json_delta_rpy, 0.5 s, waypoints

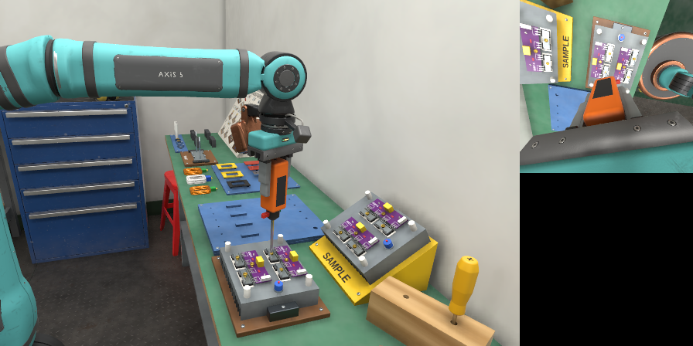R 426 -387 207, 0 0 -100, -95 31 0, 42. Base. Camera -185 -689 497, 82 45 -36, 49 -87 3

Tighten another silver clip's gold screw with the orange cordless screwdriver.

{"arm": {"position": {"x": 0.8, "y": -0.7, "z": -8.7}, "rotation": {"roll": 0.2, "pitch": -0.2, "yaw": 0.0}, "grip": 0.27}, "base": {"forward": 0.1, "left": 0.0, "turn_left": 0.0}}
